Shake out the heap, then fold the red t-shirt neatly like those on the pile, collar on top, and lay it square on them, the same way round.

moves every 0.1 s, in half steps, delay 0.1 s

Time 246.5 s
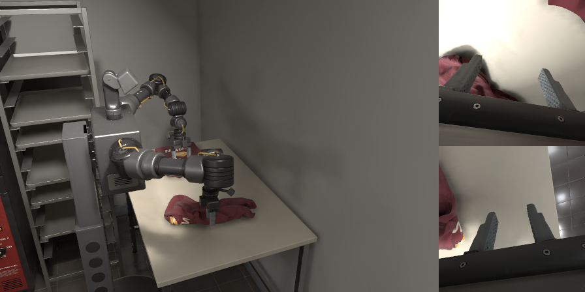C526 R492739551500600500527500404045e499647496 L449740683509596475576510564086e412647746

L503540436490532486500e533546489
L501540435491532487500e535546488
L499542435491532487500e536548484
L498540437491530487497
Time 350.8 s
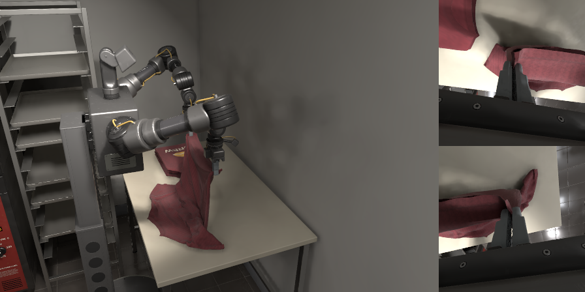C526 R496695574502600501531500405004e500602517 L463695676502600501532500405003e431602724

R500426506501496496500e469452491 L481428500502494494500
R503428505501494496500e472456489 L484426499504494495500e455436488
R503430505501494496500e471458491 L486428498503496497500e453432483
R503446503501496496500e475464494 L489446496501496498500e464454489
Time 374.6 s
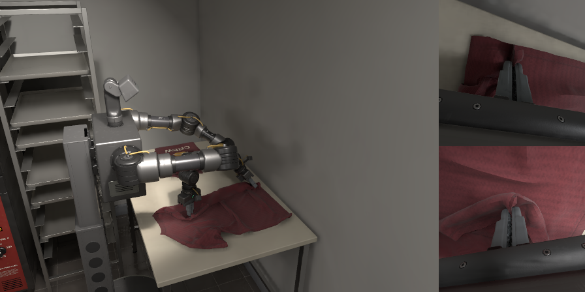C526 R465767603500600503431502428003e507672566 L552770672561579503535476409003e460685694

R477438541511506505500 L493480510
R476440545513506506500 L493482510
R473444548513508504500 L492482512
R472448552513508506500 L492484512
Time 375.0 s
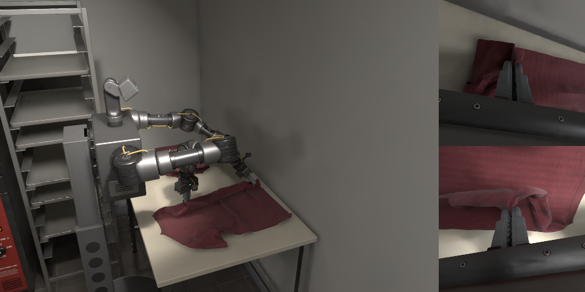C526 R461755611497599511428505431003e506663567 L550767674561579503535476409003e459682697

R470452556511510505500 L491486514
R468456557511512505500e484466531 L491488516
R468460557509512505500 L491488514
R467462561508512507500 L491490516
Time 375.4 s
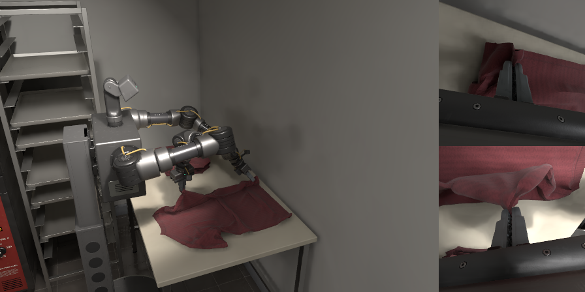C526 R454743624494598521422508438003e503656573 L548763677561579503535476409003e457679701

R466468563508512507500 L490492518
R466474565508512507500 L491492516
R467484567509510505500 L490492518
R467492567507508504500 L490494520
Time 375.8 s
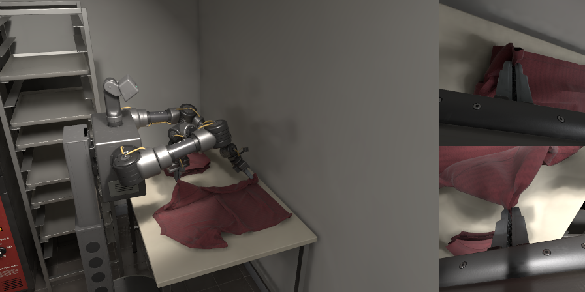C526 R447737638492596527416508446003e498652582 L547761681561579503535476409003e456678705

R467502567 L489496522
R471510562 L489496522
R485510535
R499504502e497498503 L501500498
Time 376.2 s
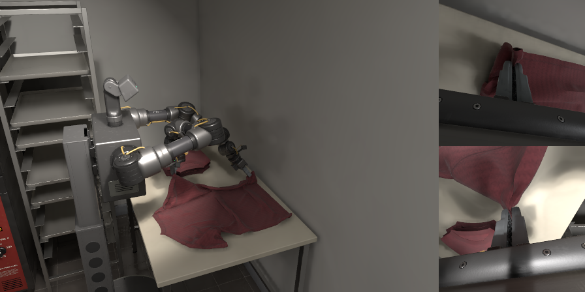C526 R440738652491595529415508448003e492654593 L544760685562579503535476409003e453676710

R517498463e519490470 L507502485
R529496438 L511502476
R534498431502498499500 L515504473
R533504433504496499500 L514504475
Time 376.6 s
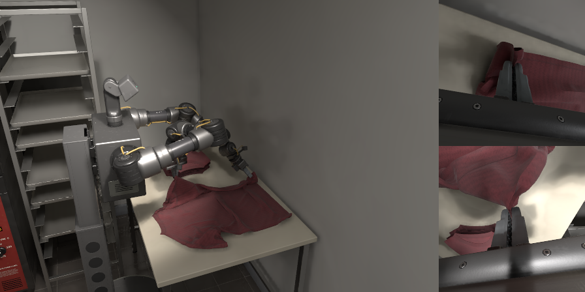C526 R445738643491595530415508448003e495653588 L546761682561579503535476409003e454677708

R529516438504492499500 L511508478
R527530439504490499500 L511510478
R528540444507490498500 L510512480
R527548447507490498500 L510514480
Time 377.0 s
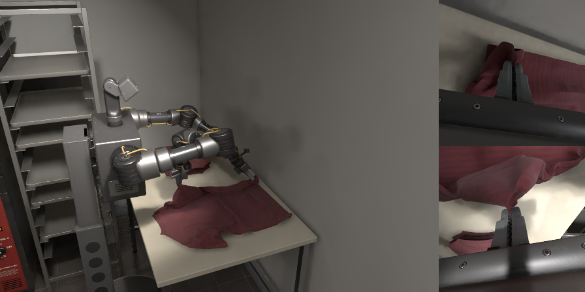C526 R451742630490594533418511443003e503658574 L549763677561579503535476409003e457679703

R525552453505488497500 L509514484
R521556458504488499500 L509516484
R520560462506492502500e515568425 L509518486
R519564466506494502500 L506520487
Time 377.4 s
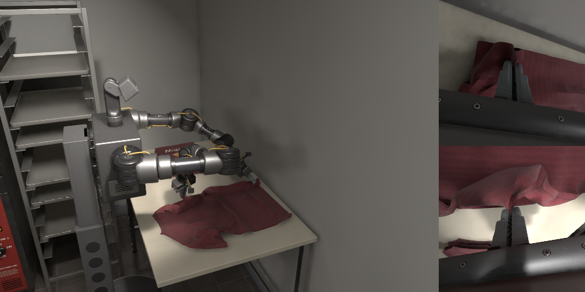C526 R456754620488593536423514437003e509671559 L551766674561579503535476409003e459682698

R515566471506494502500 L506520487
R511566476504492501500 L507520492
R509550486504494501500 L504516495
R506532494 L501510498
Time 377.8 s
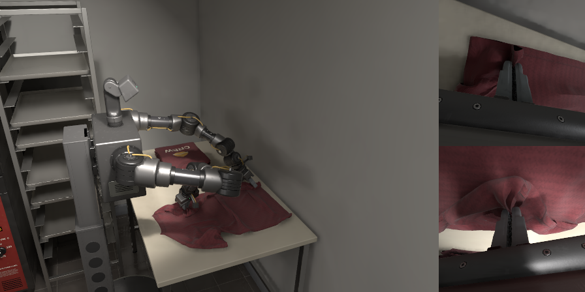C526 R459766614485591538426516435003e509687544 L552770671561579503535476409003e460686694

R501516498 L500504500
R500504500
hold
hold
hold
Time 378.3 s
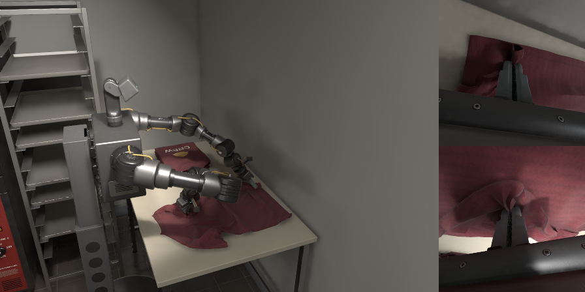C526 R459771614485591539427516434003e508692540 L552772671561579503535476409003e460687693

R498486501499504502500 L499492502502500501500e503486497
R496470505501508502500 L497482503
R491456514501512502500 L496472505504498501500
R486448525501514504500 L493468510503498503500
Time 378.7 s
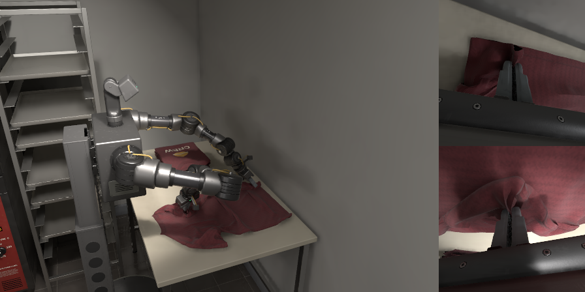C526 R459767614485590540424515437003e509689541 L552769672561579504535477409003e460684693

R479446535501516504500 L493466517503498503500
R472452544501516504500e500452569 L489470524505498504500
R468456555501516504500e494454582 L487472528506498502500
R464460562501516504500e485456591 L486474531506498502500
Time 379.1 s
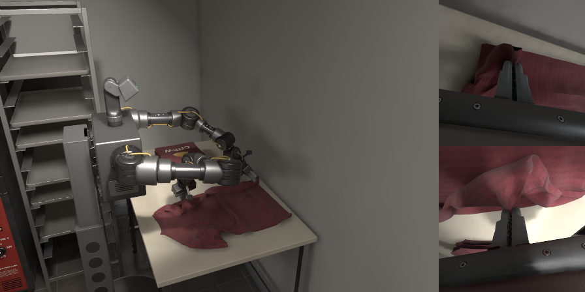C526 R454756622487589543416513447003e509680552 L550762675559580507537481409003e460679696

R458466569500516506500e475466595 L483480537
R456472574501516504500e470472598 L483482537503498503500
R453480580503516505500e463482595 L479488540505498504500
R453488580503516505500e459484592 L482490538506498502500
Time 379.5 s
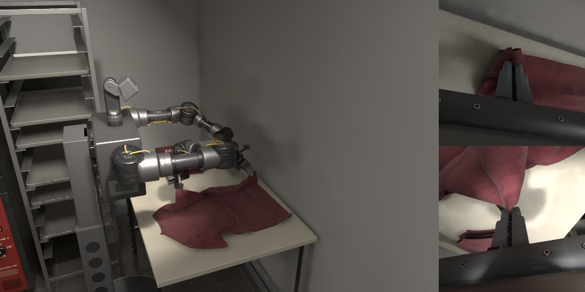C526 R445749638489589545410510457003e504672573 L547758683558581511538485409003e458674702

R453498580501516504500e452496590 L479500540506498502500
R453504580501516504500e450508583 L481502540505498504500
R454512576503516505500e449518570 L481506540
R457520573503516505500e447524563 L483510537504498501500
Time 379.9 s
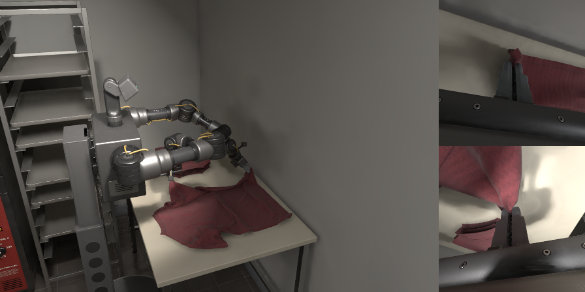C526 R437749653491588546406508467003e494671592 L543758691557581514540489409003e455672707

R461528566503516505500e452530554 L484516533506498502500
R465534558503516505500 L487520528505500504500
R472540550503516505500 L489524524505498504500
R477544541501516504500 L490528520506498502500
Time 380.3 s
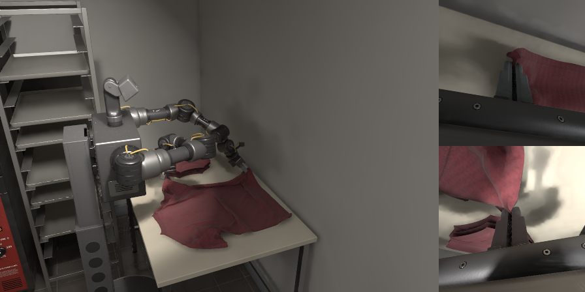C526 R427756670494587549402504480003e484677604 L539761699555582518541493409003e453673710

R483544528501514504500 L491528514506498502500
R488542517503514503500e482552505 L495526511
R493534508503512503500e489552496 L498520506504498501500
R497526503501508502500 L499516502
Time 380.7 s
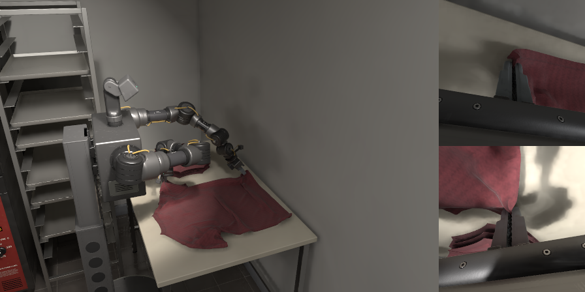C526 R424765675496587550400501491003e478687608 L538767702554582521542496409003e453676710

R500516500 L501508498
hold
hold
hold
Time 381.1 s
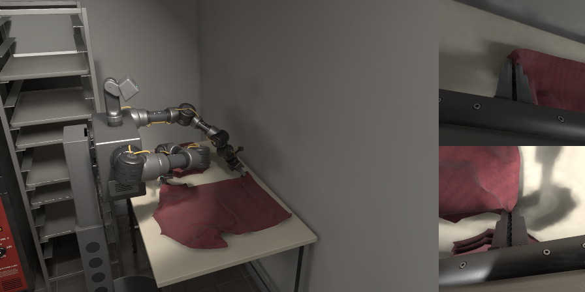C526 R424768676497586550400500494003e477692608 L538769702553582522542497409003e453678709

hold
R501488498498496499500e502498499 L501492498
R504476495499492498500e508498494 L501484496498502499500
R507466485501490496500e514496488 L502478492496502499500
R511460476501488496500e522486484 L504474487494502498500
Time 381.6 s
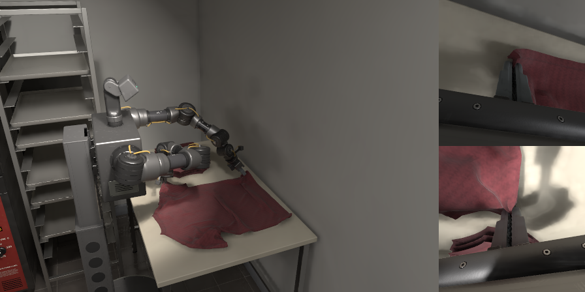C526 R424765675496587550400501491003e478692607 L538767702554582522542497409003e453677710

R517460465499486496500 L508474481494502498500
R522464455499486496500 L511476476496502499500
R528468444500486494500 L514480469497502497500
R531472434500486494500 L515482465495502496500
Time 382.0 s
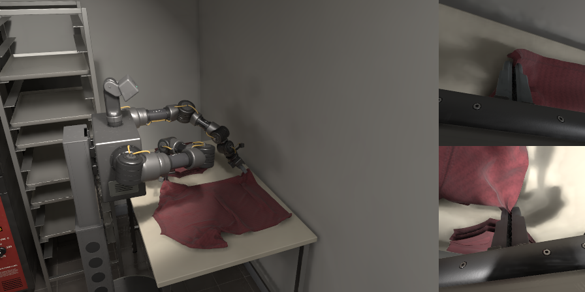C526 R427758669494587549402504482003e484688603 L539763699555582518541493409003e453674710

R535480427499486496500 L516486461494502498500
R536486423499486496500 L519490458494502498500
R540492418499486496500 L520496456
R540498416499486496500e551492422 L520500456497500497500
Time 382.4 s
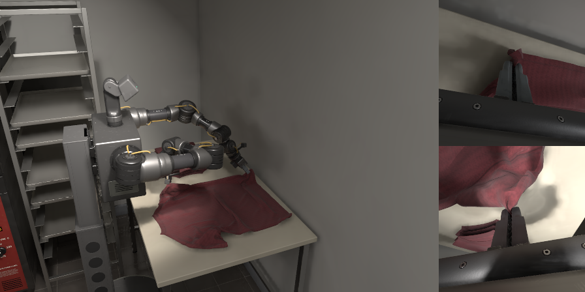C526 R435752653493587549405508471003e494683591 L543759690557581514539488409003e455673706

R541504414499484496500 L520504456495502496500
R538510416499484496500 L520508456495502496500
R537518419499486496500 L519512458495502496500
R536524423499486496500 L519516458494502498500
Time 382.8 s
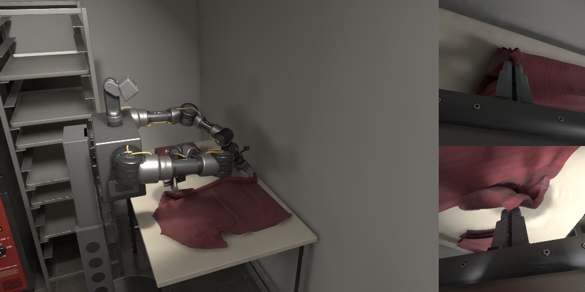C526 R443753634490587548409512460003e504684572 L547760681558581511538485409003e458676700

R532528430499486496500 L516518463496502499500
R529532438499486496500 L514520467497502497500
R525536447500486494500 L512524474495502496500
R521540458500486494500 L509526478495502496500
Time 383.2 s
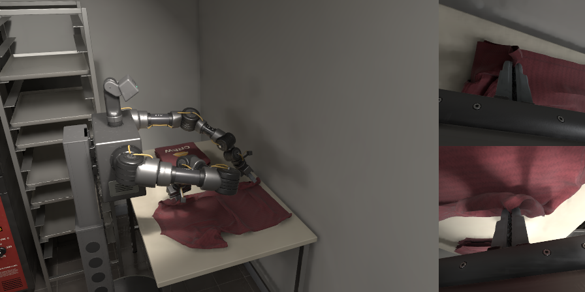C526 R450759619488588547414514451003e508691550 L551764672560580507536481409003e460680694

R515540471499486496500 L507526485495502496500
R510536480499488496500 L505524491
R505528489501492496500 L502518494496500499500
R502522494501494498500 L499514498
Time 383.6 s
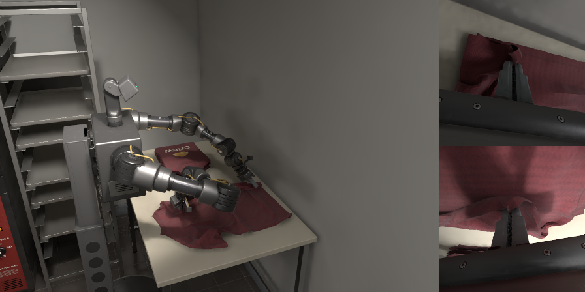C526 R453766612487588545419517443003e506700536 L553769669561579504535478409003e461685691

L500506500
R500504500
hold
hold
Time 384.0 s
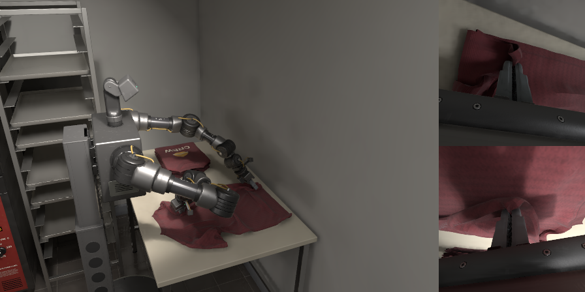C526 R454770611486588545422518440003e505703534 L553771668561579503535476409003e460687691

hold
R500502492 L504502493
R502504486 L510502488
R503506482 L511504485
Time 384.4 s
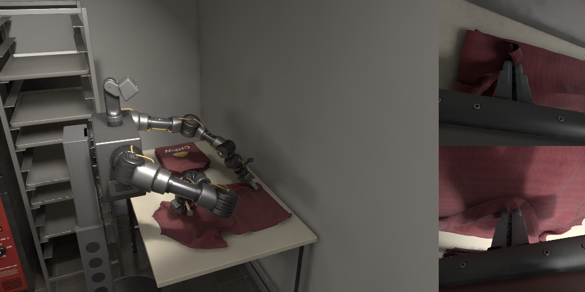C526 R454770610486588545422518440003e505703533 L553772667561579503535476409003e461687690

R502506486 L509504486
R500504492 L504502493
hold
hold
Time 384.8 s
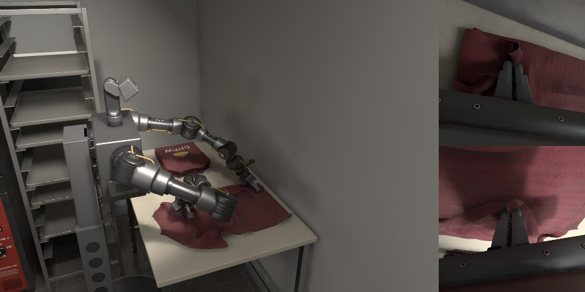C526 R454771607486588545422518441003e504704529 L555772665561579503535476409003e462688686

R500500500 L502500501
hold
hold
hold
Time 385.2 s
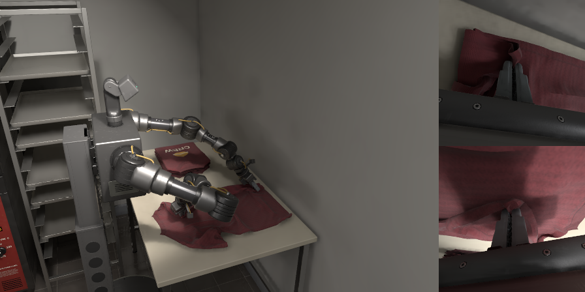C526 R454771607486588545422518440003e504704529 L555772665561579503535476409003e462688686

hold
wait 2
R500498500500498500515 L500498500500500500515
R500496500500498500527 L500496500500500500527
R500496500 L500496500
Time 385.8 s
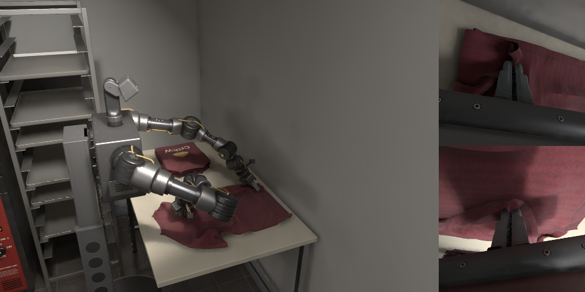C526 R454771608486588545422518440003e504704529 L555772665561579503535476409003e462688686

R500494500e505488506 L500494500
R500492500 L500492500e499488502
R500488500500500500530 L498490499500500500503e501486502
R501476496 L495480496e499482510
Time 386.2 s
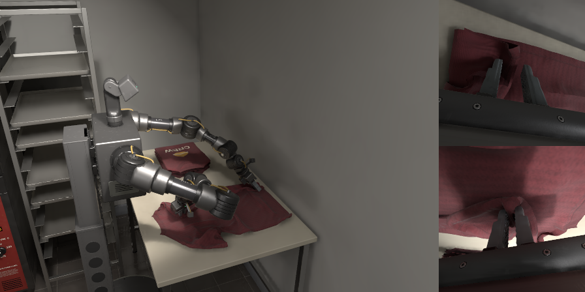C526 R454770608486588545422518440019e505702530 L555771665561579503535476409030e462687686

R507462492498500499508 L489468496500500500507e498474520
R514448488494500498500 L485454495e496460526
R522440484487500494500 L479446494504500501503
R532442483480498492500 L477444493513500500500
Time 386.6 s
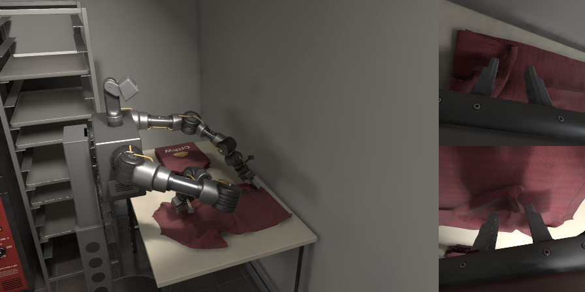C526 R456762606487589543422518440041e508693531 L553764664561579503535476409040e462681690

R543448484471496491504 L478452495521498500500
R554458487467496490500 L480460496525496499500
R559470491468498488500e499408550 L484466497525498499503
R550482494476498490500e498434535 L488478498521498500500
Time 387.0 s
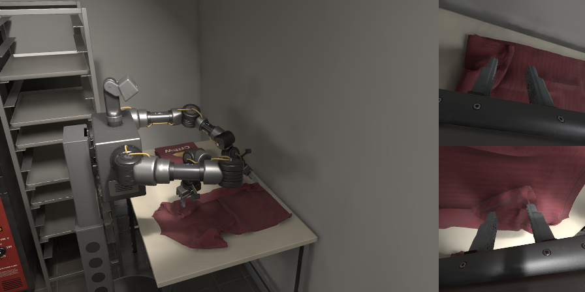C526 R465751602492596526425511435045e511672541 L548754663562577514536488407043e462672689

R534492498485498495500e496464520 L492486500514498502500
R517498499
R504500499498500499500
R500500500
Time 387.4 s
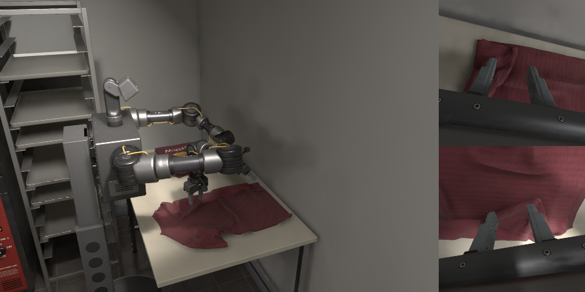C526 R473749601496599514426506433045e510663546 L546750663561576523537498407046e464669685

hold
hold
hold
L500500500501500498500 B501500497
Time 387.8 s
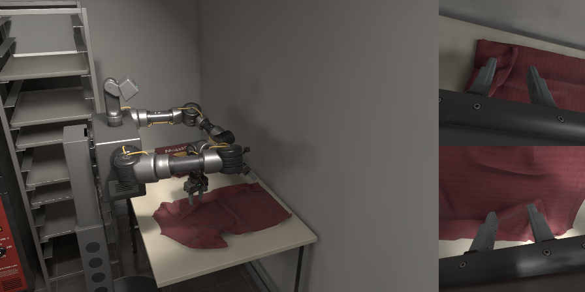C526 R473749602496599513426506433045e510663546 L546750663561576523537498407046e464669685

B502500485
B505500469
R501500496 L502500494 B508500453
B510500442
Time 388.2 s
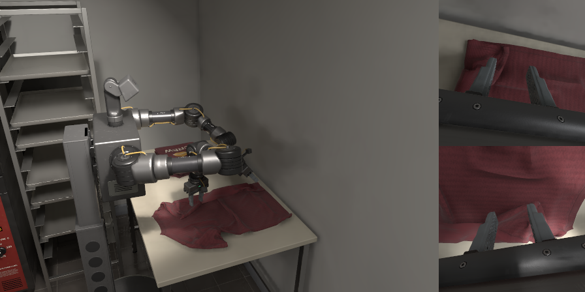C526 R474749598497599513423506437045e509663541 L550750657563575520533498405046e469669682

L502502492 B510499434
B511499431
B511499433
B510499438
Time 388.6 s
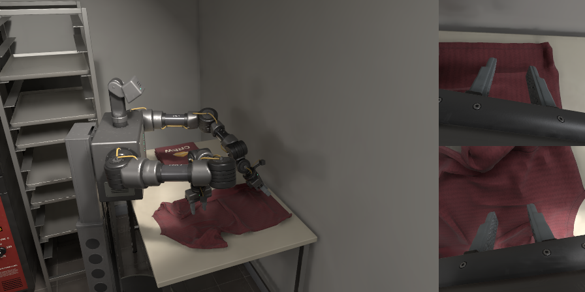C526 R477749580499599514412506453045e501663517 L564751622565575508514498401046e488669663

B509499447
L499498502 B507500458
B504500474
L498498506 B502500489
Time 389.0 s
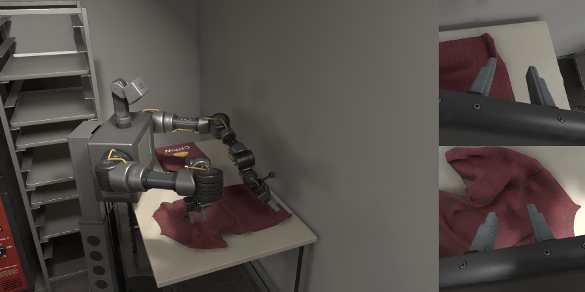C526 R477749564501599514405506468045e490663499 L569751592566575497497498400046e502669645

R498498506 L498498508
hold
hold
L501500498
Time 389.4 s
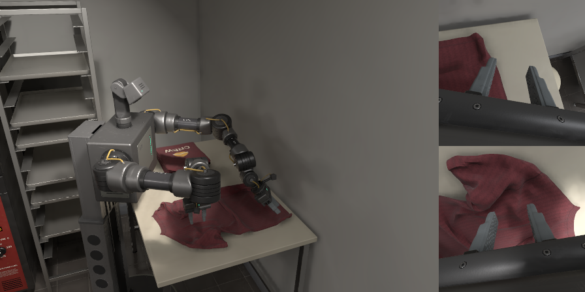C526 R477749563502599514405506470045e489663497 L570750589566575496495498400046e503669643

hold
hold
hold
R515502500498500499500 L506504508
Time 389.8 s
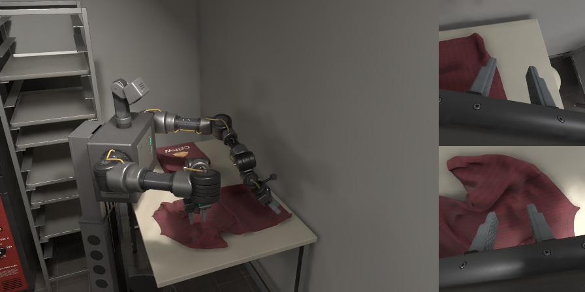C526 R477749563502599514405506470045e489663497 L570750589566575496495498400046e503669643

R534504498496498501500 L514508515
R551510497496496501500 L523514522
R559516497494496500500e503492509 L528520525501500498500
R564522496492496500500e506482521 L530526530
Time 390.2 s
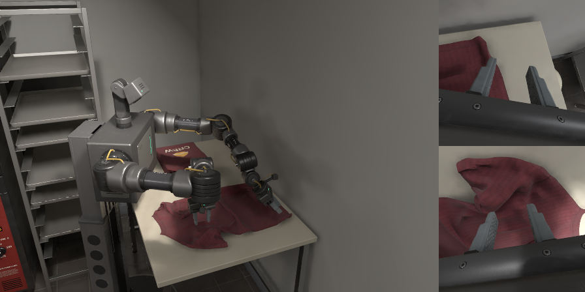C526 R484750563501599512405505468045e489663498 L573752592566575496496498400046e504671645

R564526496492496500500e507492525 L530528530
R560534495490496499500 L529534528502498501500
R552542495489496501500 L528538525502498499500
R542552494491496501500 L525544520
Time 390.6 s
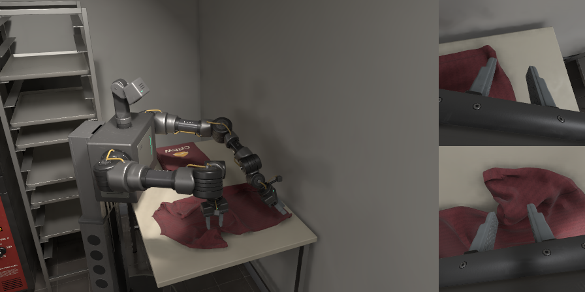C526 R496755562501600506406503466045e491662503 L578757597566575496496499400046e504676646

R529560494494496500500 L521552519
R518564497 L517552513
R509564499 L512546508
R502548499 L507534504
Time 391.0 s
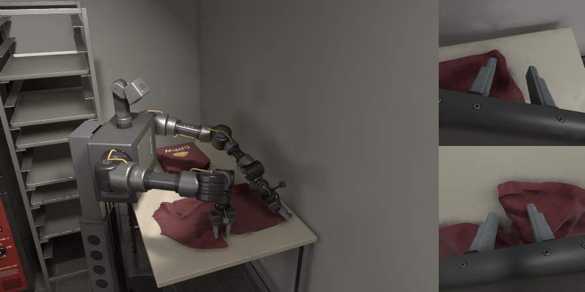C526 R504768561499600500407499463045e492671508 L584769602567575498496500400046e502685644

R501530498 L503522503
R500514500
L498502499
hold
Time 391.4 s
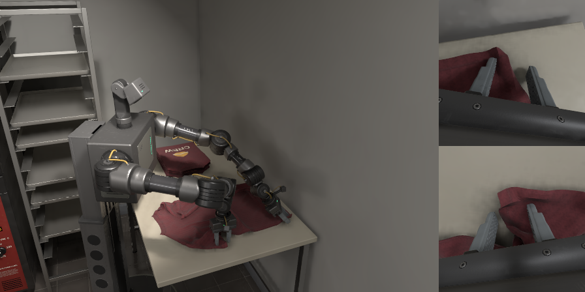C526 R505776560500600500407500463045e492676509 L585774603567574498496500400046e501690642

hold
R498502499500500500490 L499502502500500500490
R496502499500500500478 L501502504500500500478
R494502498 L500502506
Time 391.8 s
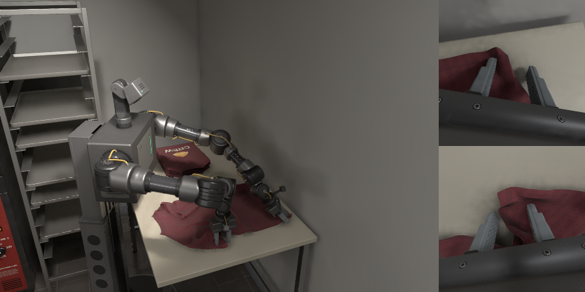C526 R504776560500600500407500462043e492676509 L585774603567574498496500400046e501690643

R494502498501500498490 L500502506500500500473
R496502499501500498490 L501502504
R494502498500500500490 L503502505499500502494
R495502496499500502490 L502502507499500502494
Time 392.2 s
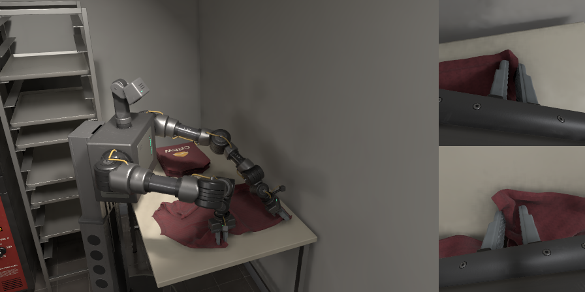C526 R503776560500600500407500462015e492677508 L585774604567574498496500400007e502689644

R494502498500500500493 L500502506
R496502499500500500494 L501502504
hold
hold
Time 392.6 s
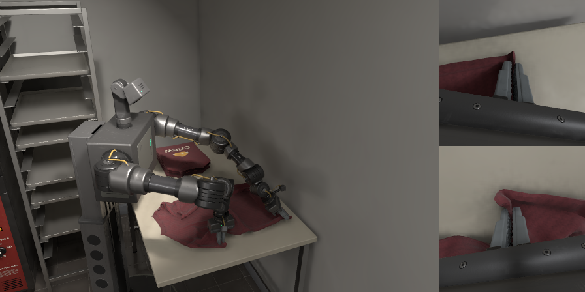C526 R503776560500600500407500462005e492677508 L585774605567574497496500400005e502689645

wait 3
R500498494500508500500e501492502 L500500500
R502492488500518500500e499490491 L500498500
R503484482500528500500 L501496498
R503478478500534500500 L501494498
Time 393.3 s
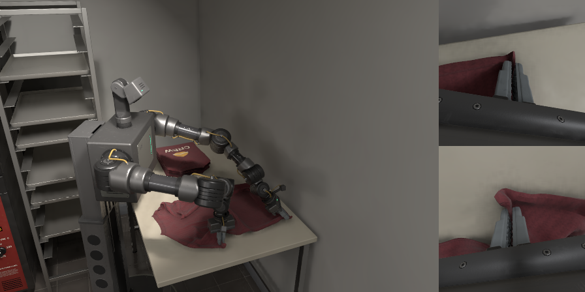C526 R503775559500600500406500466005e492675507 L585774605567575497496500400005e502689644

R503478476500536500500 L501490498
R501482475500536500500 L501492498
R501486477500536500500 L501494498
R501490477500536500500 L501494498
